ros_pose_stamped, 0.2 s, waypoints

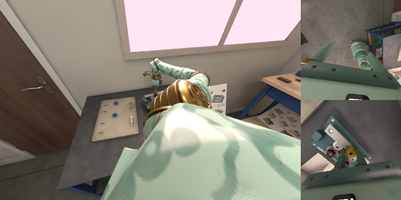R 197 -695 112, 0 0 -100, 12 -99 0, 29. L 466 333 424, 1 0 -100, 0 -100 0, 110. Base. Head -74 42. Camera 68 -81 593, 20 -71 -67, -96 -27 0
right_pose: {position: {x: 0.1966, y: -0.6951, z: 0.1123}, orientation: {x: 0.998, y: 0.058, z: 0.000, w: 0.002}}
right_gripper: {position: 0.0289}
left_pose: {position: {x: 0.4662, y: 0.3334, z: 0.4245}, orientation: {x: -1.000, y: 0.000, z: -0.003, w: 0.001}}
left_gripper: {position: 0.1100}
base: {forward: 0.0000, left: 0.0000, turn_left: 0.000}
head: {pan: -1.300, tilt: 0.739}

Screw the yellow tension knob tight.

right_pose: {position: {x: 0.1973, y: -0.6939, z: 0.1139}, orientation: {x: 0.998, y: 0.060, z: 0.000, w: 0.002}}
right_gripper: {position: 0.0000}
left_pose: {position: {x: 0.4665, y: 0.3341, z: 0.4242}, orientation: {x: -1.000, y: 0.000, z: -0.003, w: 0.000}}
base: {forward: 0.0000, left: 0.0001, turn_left: 0.000}
